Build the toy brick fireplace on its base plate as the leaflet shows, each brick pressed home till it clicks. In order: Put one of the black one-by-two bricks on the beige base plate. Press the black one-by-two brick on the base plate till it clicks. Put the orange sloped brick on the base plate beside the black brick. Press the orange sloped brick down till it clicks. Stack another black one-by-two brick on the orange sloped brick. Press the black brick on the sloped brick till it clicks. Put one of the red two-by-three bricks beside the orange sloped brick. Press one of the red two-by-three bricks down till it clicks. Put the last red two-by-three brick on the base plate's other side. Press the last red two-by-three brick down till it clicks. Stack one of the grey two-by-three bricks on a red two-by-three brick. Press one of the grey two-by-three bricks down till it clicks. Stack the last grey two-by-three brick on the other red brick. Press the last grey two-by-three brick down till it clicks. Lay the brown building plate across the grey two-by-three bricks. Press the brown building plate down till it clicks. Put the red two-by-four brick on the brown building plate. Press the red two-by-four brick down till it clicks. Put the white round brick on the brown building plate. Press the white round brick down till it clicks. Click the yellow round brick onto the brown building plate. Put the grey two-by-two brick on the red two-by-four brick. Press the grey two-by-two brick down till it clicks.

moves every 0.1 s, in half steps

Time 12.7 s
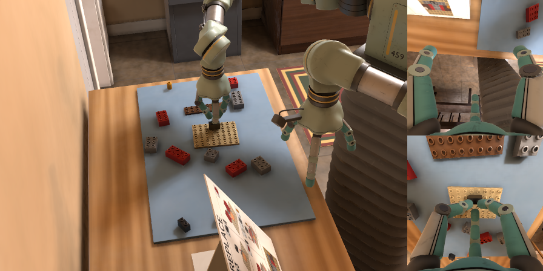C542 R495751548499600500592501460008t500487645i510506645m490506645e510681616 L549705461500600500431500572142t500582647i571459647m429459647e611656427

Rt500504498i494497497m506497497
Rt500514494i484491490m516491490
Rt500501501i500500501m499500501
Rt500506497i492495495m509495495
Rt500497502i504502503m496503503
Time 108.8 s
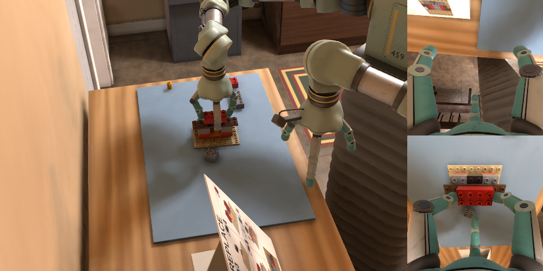C542 R497743537500600500591500458064t500457647i537522646m470517645e507683607 L549705461500600500431500572142t500582647i571459647m429459647e611656427

R503502498502500503500i495491499
R502504499
R503504501
R503506501
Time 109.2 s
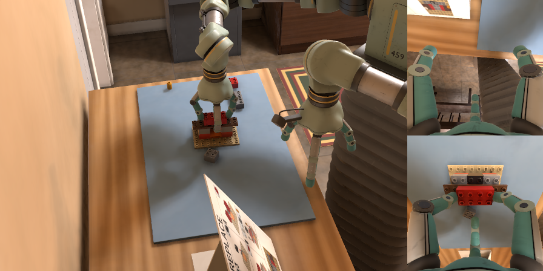C542 R496744537499600501591502458064t500457647i538522647m470517645e506683606 L549705461500600500431500572142t500582647i571459647m429459647e611656427

R503506501
hold
R504502500
hold
R503502501
R503502501
hold
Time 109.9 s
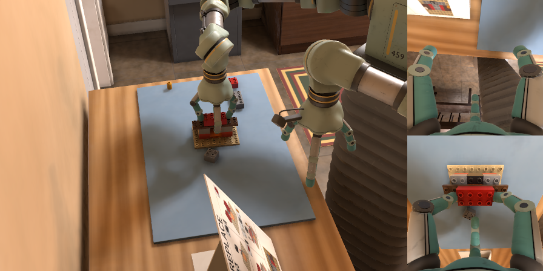C542 R496745536499600501591502458064t500457647i537522646m470517645e506684606 L549705461500600500431500572142t500582647i571459647m429459647e611656427

Rt500505499i496494499
Rt500502500i498498500
R503504501t500499500i501500500m499500500
R503502501t500498500i502501500m498501500
Rt500497500i503501500m496502500
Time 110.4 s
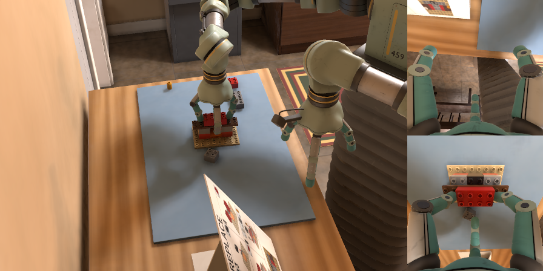C542 R496746537499600501591502458068t500455647i539523646m469517645e506684606 L549705461500600500431500572142t500582647i571459647m429459647e611656427

R504496500t500496500i504502500m496503500
R504492500t500494500i506503500m489506501
R504480500t500497500i503502500m490506501
R503470501m492505501
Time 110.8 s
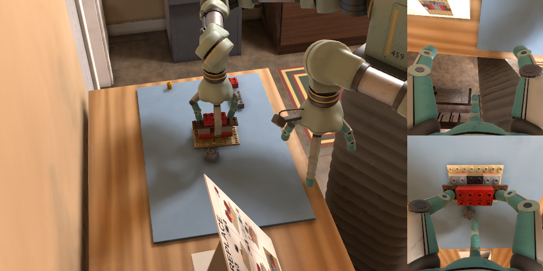C542 R496744537499600501591502458082t500450647i543525646m459523646e506684606 L549705461500600500431500572142t500582647i571459647m429459647e611656427

R503462501
R503462501t500504500i496498500m504498501
R502472511t500512500i490494500m510494500
R502484520499500498500t500512500i490494500m510494500
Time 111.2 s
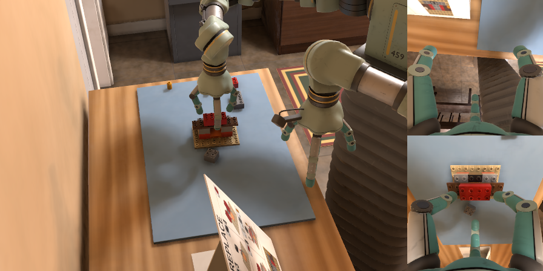C542 R496739537499600501591502458070t500457647i538522647m463521647e506681606 L549705461500600500431500572142t500582647i571459647m429459647e611656427

R500494528t500512500i490494500m510494500
R501498530t500512500i490494500m510494500
R500500521t500512500i490494500m510494500
R502500511t500512500i490494500m510494500
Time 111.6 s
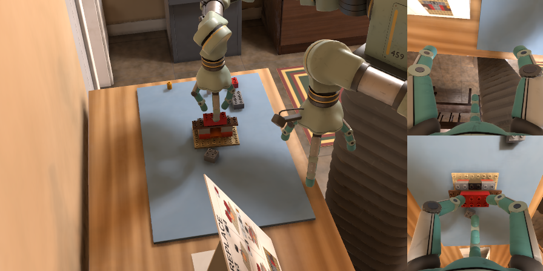C542 R496739542499600500591501458042t500472647i526515647m475514647e508681611 L549705461500600500431500572142t500582647i571459647m429459647e611656427

Rt500512500i490494500m510494500
Rt500512500i490494500m510494500
Rt500511500i489494500m511494500
Rt500506500i491494500m505497500
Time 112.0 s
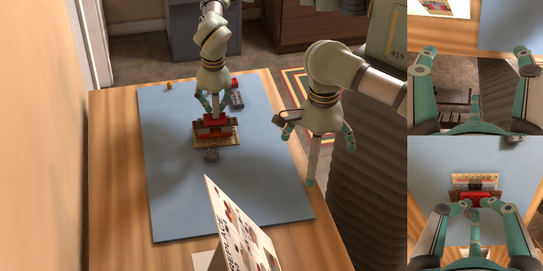C542 R496740542500600501591501458015t500486647i515509647m486508647e508681611 L549705461500600500431500572142t500582647i571459647m429459647e611656427

Rt500504500i495497500m505497500
R504498500t500504499i496498498m505497498
R504502500t500504500i496498500m503498500
R504506500t500505500i496498500m505497500
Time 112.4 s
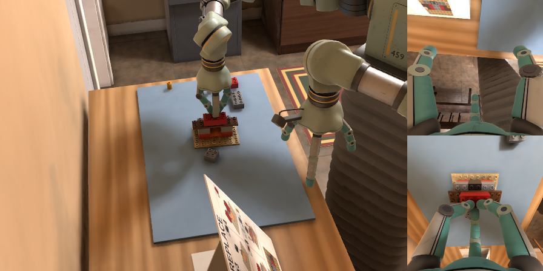C542 R496740542500600500591501458005t500491647i510506647m491505646e508681611 L549705461500600500431500572142t500582647i571459647m429459647e611656427

R503510501t500505500
R503514501t500505500i495497500m505498500
R502518499t500503498i497498498m503498498
R503528501t500514492i483490489m517490489
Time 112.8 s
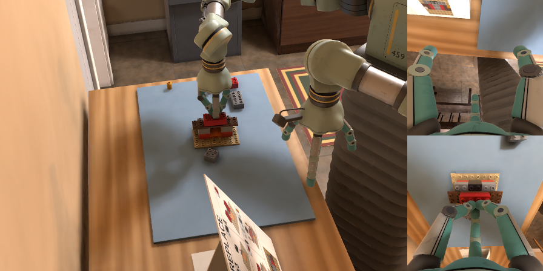C542 R496741542499600500591501458000t500494647i507504647m493504647e508681611 L550705461500600500431500572142t500582647i571459647m429459647e611656427

R503538501499498498500t500524484i472484476m528483476
R502542503t500528480i467481470m533480470
R502538503
R502536503502500499500m531481472
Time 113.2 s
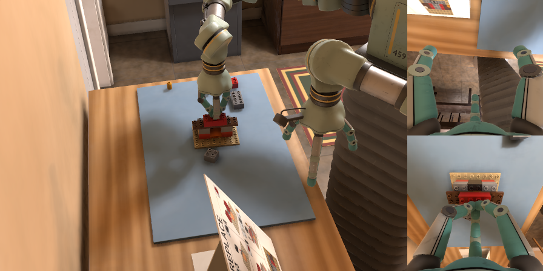C542 R496743541499600499591500458000t500495646i506502645m496503644e508682611 L550705461500600500431500572142t500582647i571459647m429459647e610656428

Rm530482473
hold
hold
R502522503
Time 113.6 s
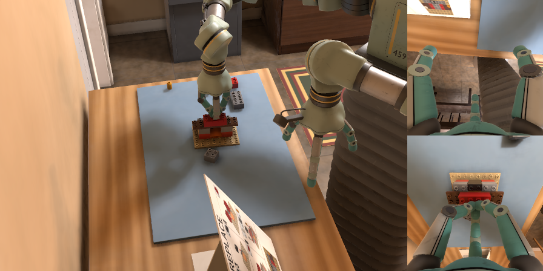C542 R496743541499600499591500458000t500495646i506502645m496503644e508682611 L550705461500600500431500572142t500582647i571459647m429459647e610656428

R500504504
R501480509
R501458518502498499500t500527481i469483472
R503456545500494500500t500517488i478488482m521487483
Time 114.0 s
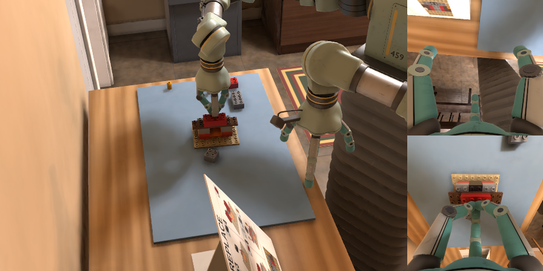C542 R495740543500600500591500459000t500495646i506503646m496504645e508681612 L548705461500600500431500572142t500582647i571459647m429459647e610656427

R503470572500490500500t500498497i497499495m501498496
R501498598500486500500t500484500i512508500m486507501
R496516613500486500500t500484501i513509502m485508502
R494528621500484500500i512508503
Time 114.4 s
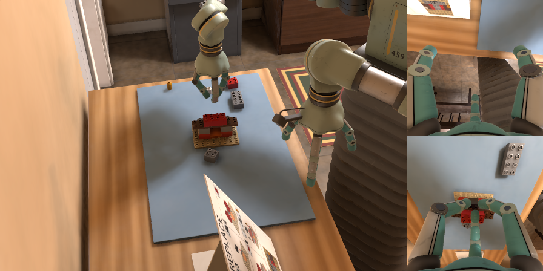C542 R495739559500600500594500466021t500480646i516509646m485509646e515677624 L550705461500600500431500572142t500582647i571459647m429459647e611656427

R492530622501484502500
R494530621501484502500
R496530618501484502500
R497528606500486500500
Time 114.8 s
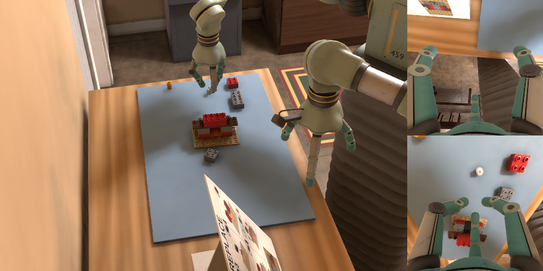C542 R493745580500600500597500475029t500477647i520511647m481511646e526672639 L549705461500600500431500572142t500582647i571459647m429459647e611656427

R497528592500488500500
R499528565500492500500
R500528544
R500518521
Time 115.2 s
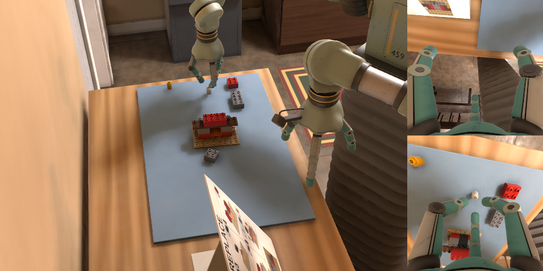C542 R492750591500600500598500480029t500477647i520511647m481511646e532669645 L549705461500600500431500572142t500582647i571459647m429459647e611656427

R501508509
hold
hold
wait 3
R503510501
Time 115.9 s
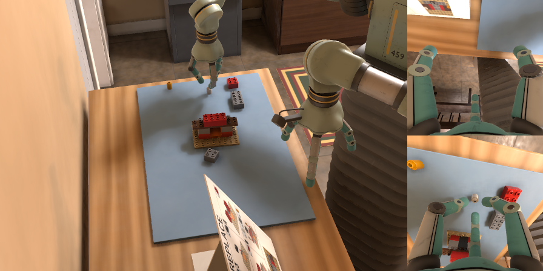C542 R492751592500600500598500479029t500477647i520511647m481511646e532669645 L549705461500600500431500572142t500582647i571459647m429459647e611656427

R503524501
R503534501
R503534501t500504500i496498500m503498500
R503524501t500507497i491495496m508495496
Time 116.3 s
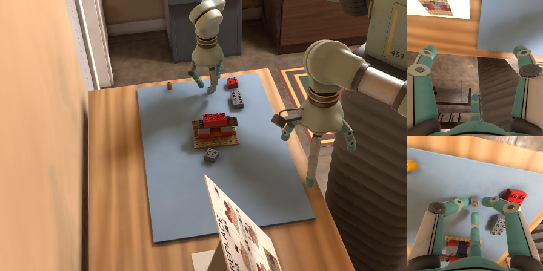C542 R492756592500600500598500479028t500478647i519511647m481511647e531670644 L549705461500600500431500572142t500582647i571459647m429459647e611656427

R503514501t500503500i497498500m502499500
R502504499t500504500i496498500m503498500
Rm501500502
R504500500t500504501i497498501m503499501
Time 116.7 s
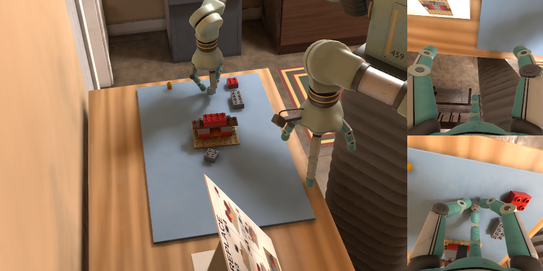C542 R492758592500600500598500479017t500484646i514508646m485508646e530670644 L549705461500600500431500572142t500582647i571459647m429459647e611656427

Rt500501500i499499500m501500500
Rt500510495i488493493m512493493
Rt500518490i477487485m522487485
Rt500519489i476486483m523486484
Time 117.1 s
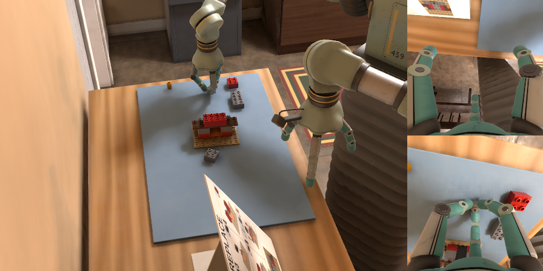C542 R492759592500600500598500479010t500487645i511506645m488507645e530670644 L549705461500600500431500572142t500582647i571459647m429459647e611656427

R502496499
Ri478487485
R502494499t500517490i479488485m522488485
R502480499500498500500m521488486
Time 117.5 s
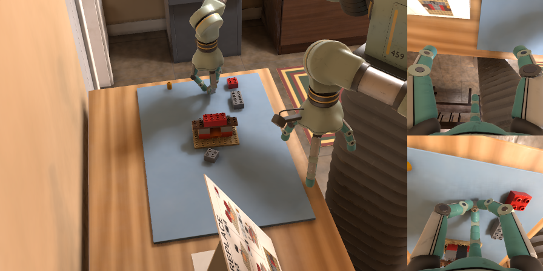C542 R492759592500600500598500479009t500487645i510506645m488507645e530670644 L549705461500600500431500572142t500582647i571459647m429459647e611656427

R501462495
R499450478500494500500
R494448453500492500500
R487456417500484500500m522487485
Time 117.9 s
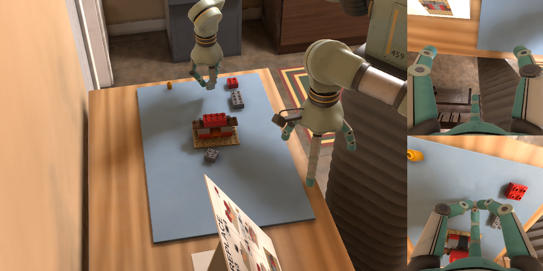C542 R491751587500600500599500483009t500487645i510506645m488507645e530670643 L549705461500600500431500572142t500582647i571459647m429459647e611656427

R481462391500480500500
R479468371500476500500
R477470365500476500500e422536404
R477470365500474500500
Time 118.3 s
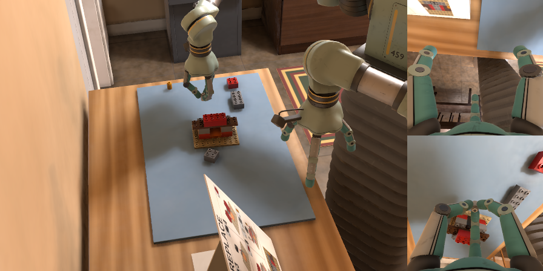C542 R487746566501600500600499497009t500487645i510506645m488507645e519677631 L549705461500600500431500572142t500582647i571459647m429459647e611656427

R477468365499474503500
R479470371499476503500
R482476381499478503500
R485490410500484500500
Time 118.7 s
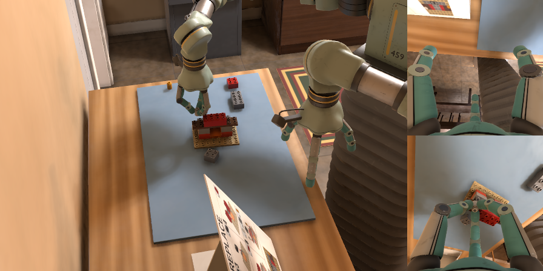C542 R483742544500600500599500511009t500487645i510506645m488507645e509679613 L549705461500600500431500572142t500582647i571459647m429459647e611656427

R493504440500488500500
R496510470
hold
hold
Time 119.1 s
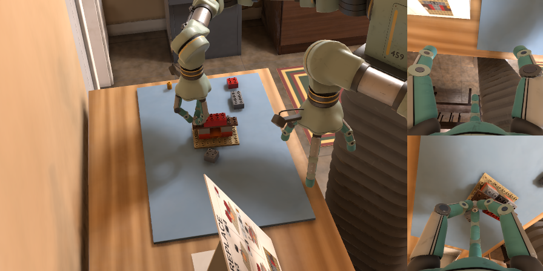C542 R482743538500600500599500515009t500487645i510506645m488507645e506681605 L549705461500600500431500572142t500582647i571459647m429459647e611656427

hold
hold
hold
hold
hold
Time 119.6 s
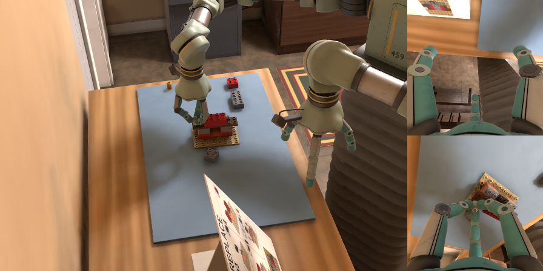C542 R482743538500600500599500515009t500487645i510506645m488507645e506681605 L549705461500600500431500572142t500582647i571459647m429459647e611656427

R503500501501500502500
R502504503504500502500
R501506502
R503506501
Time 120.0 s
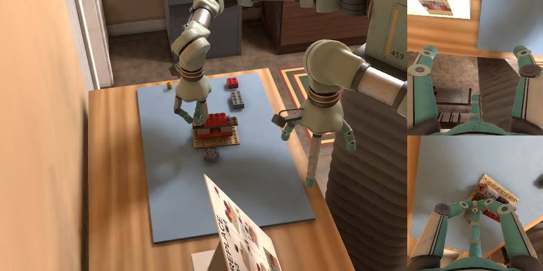C542 R482745539499600501599501515009t500487645i510506645m488507645e506681605 L549705461500600500431500572142t500582647i571459647m429459647e611656427

R503504501
R503504501
R503504501
R503504501
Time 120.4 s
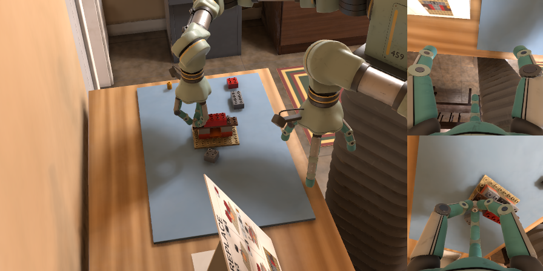C542 R482746539499600501599501515009t500487645i510506645m488507645e506682605 L549705461500600500431500572142t500582647i571459647m429459647e611656427

hold
hold
R503502501t500513493i483490489m517490489
Rt500505498i494496497m506496497
Rt500499500i501500500m499500500
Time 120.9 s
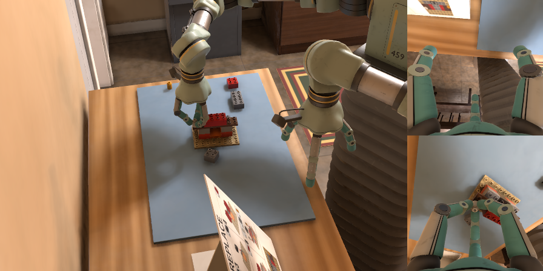C542 R482746539499600501599501515011t500487646i511506646m488507645e506682605 L549705461500600500431500572142t500582647i571459647m429459647e611656427

R503496501t500498500i502501500m498501500
R503484501t500497500i502502500m497501500
R504470500t500497500i503502500m497502500
R504460500
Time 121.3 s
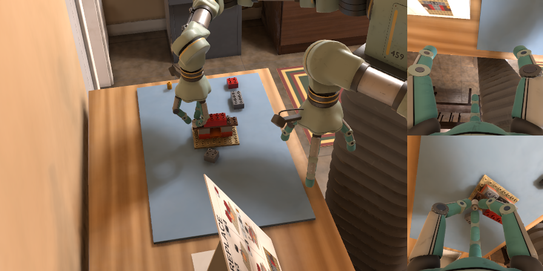C542 R482744539499600502599501515018t500483646i514508646m485509645e506681605 L549705461500600500431500572142t500582647i571459647m429459647e611656427

R504458500t500503501i498499501m502499501
R504470500497500499500t500503501i498498501m502499501
R504484500496500498500t500504501i497498501
R504498500t500503500i497498500m504498500
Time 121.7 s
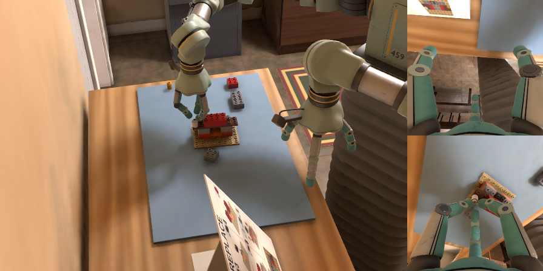C542 R482739539499600500599500515013t500486647i512507647m486508646e506679605 L549705461500600500431500572142t500582647i571459647m429459647e611656427

R503502501m504498500
Rt500503499i497498498m502498499
Rt500508496i490494494m509495495
Rt500502499i497498499m503498499
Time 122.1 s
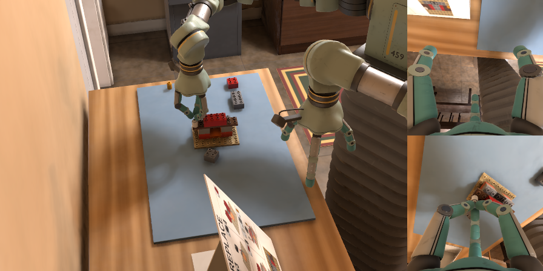C542 R482740539500600500599500515001t500492645i506504644m492505644e506679605 L549705461500600500431500572142t500582647i571459647m429459647e611656427

Rt500505498i493496497m507496497
hold
Rt500501502i500500502m500500502
R502500499t500502501i499500502m501500502
R503504498t500503501i498499502
R503510498t500504500i497498500m504498500
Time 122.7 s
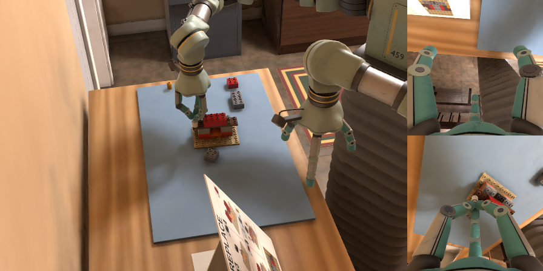C542 R482740539500600500599500515001t500492647i507504647m492505647e506680605 L549705461500600500431500572142t500582647i571459647m429459647e611656427

R504512500t500503498i497498498m503498498
R503512501t500506497i494496496m506496497
R503512501
R503512501t500508496i491494495m509495495
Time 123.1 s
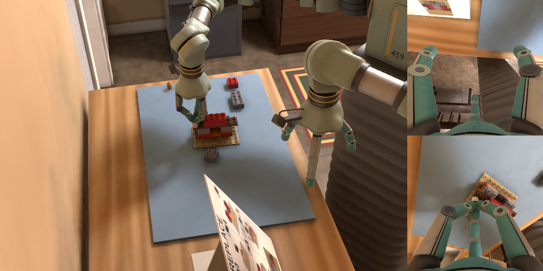C542 R482743538500600500599500515000t500493647i506504647m493504647e506681605 L549705461500600500431500572142t500582647i571459647m429459647e611656427

R504514500
Rt500507497
hold
hold
R503506501
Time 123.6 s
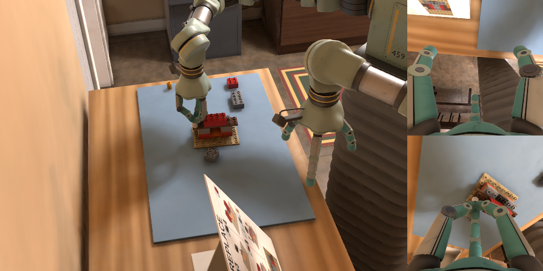C542 R482743538499600499599501514000t500494647i506504647m494504647e506681605 L549705461500600500431500572142t500582647i571459647m429459647e611656427

R503500501m508495496
R504498500t500503498i495496497m504497497
R503494501t500496499i502501499m498501499
R502482503500498500500t500491500i507503500m493503500
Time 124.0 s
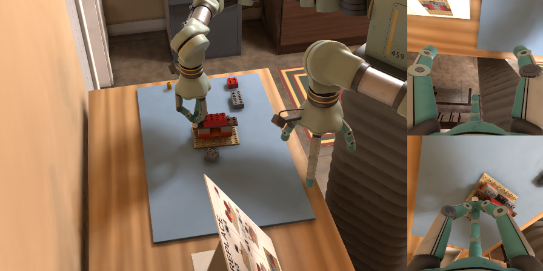C542 R482742538500600500599500515000t500493646i506504647m493504647e506681605 L549705461500600500431500572142t500582647i571459647m429459647e611656427

R499472514500494500500t500496500i503501500m497501500
R490472543500482500500t500491500i509505500m492505500
R479486575500468500500t500490500i510506500m491506500
R466500605500456500500i509505500
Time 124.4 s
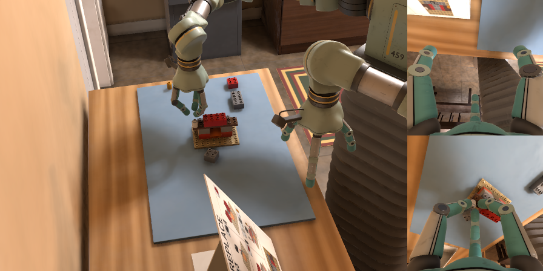C542 R480739544500600500597500523018t500482646i514508646m486509646e507678610 L549705461500600500431500572142t500582647i571459647m429459647e611656427

R461510620500448500500
R458514628500444500500
R458514628501442502500m499500500
R457512629501442502500
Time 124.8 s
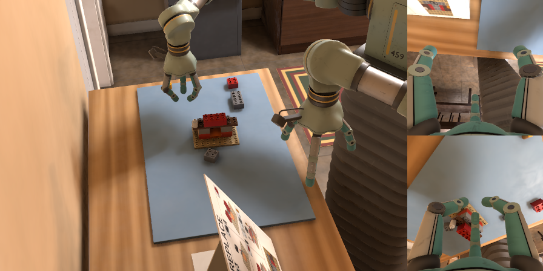C542 R472742565500600500585500552029t500477647i520511647m480512646e514676623 L549705461500600500431500572142t500582647i571459647m429459647e611656427

R457512629501444502500
R458512628500444500500
R457514626500444500500
R462516614501448502500
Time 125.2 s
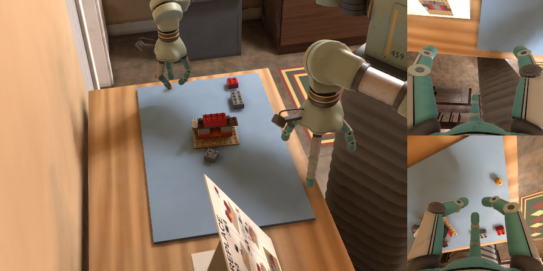C542 R464744587500600500563500577030t500477647i520511647m480511646e519675631 L549705461500600500431500572142t500582647i571459647m429459647e611656427

R469520599501456502500
R479528568501470502500
R490532538500482500500
R497524515
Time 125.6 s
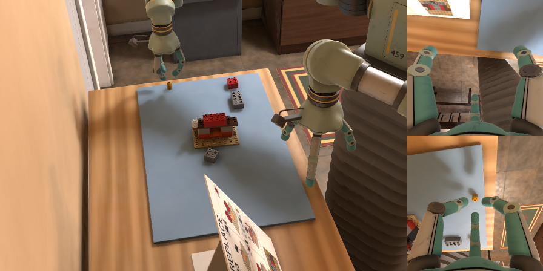C542 R459749601500600500546500589030t500477647i520511647m480511646e521675633 L549705461500600500431500572142t500582647i571459647m429459647e611656427

hold
hold
R504498500501500502500
hold
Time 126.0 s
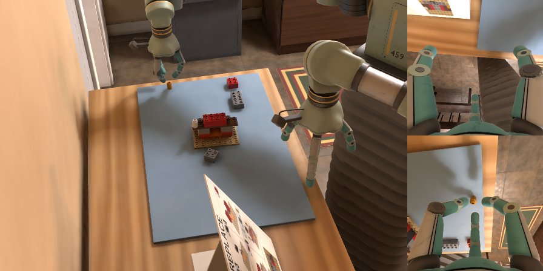C542 R459751601500600500545500589030t500477647i520511647m480511646e521676633 L549705461500600500431500572142t500582647i571459647m429459647e611656427

hold
R502496499
hold
hold
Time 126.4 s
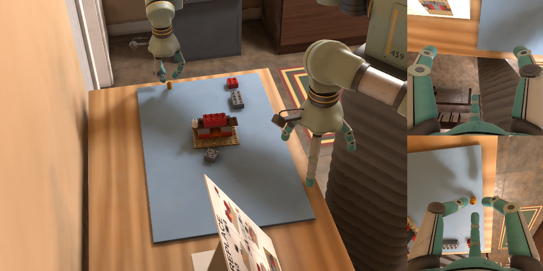C542 R459751601500600500545500589030t500477647i520511647m480511646e521676633 L549705461500600500431500572142t500582647i571459647m429459647e611656427

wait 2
R507504496
R510514494
R512522493
R510524494
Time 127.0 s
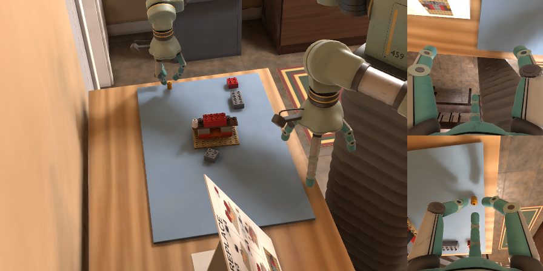C542 R460753600500600500545500589030t500477647i520511647m480511646e521676633 L549705461500600500431500572142t500582647i571459647m429459647e611656427

R505524497
R503522498t500504500i496498500m503498500
R502514499t500504499i495497498m505497498
R504508500t500511495i486492493m514492493
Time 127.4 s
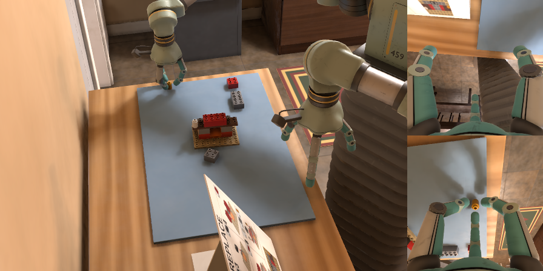C542 R460758600500600500545500589024t500480646i517510646m482510646e520677632 L549705461500600500431500572142t500582647i571459647m429459647e611656427

Rt500504500i496498500m504498500
R503500501m500500502
R503498501t500502499i497498499m502499499
Rt500515492i481489488m519489488
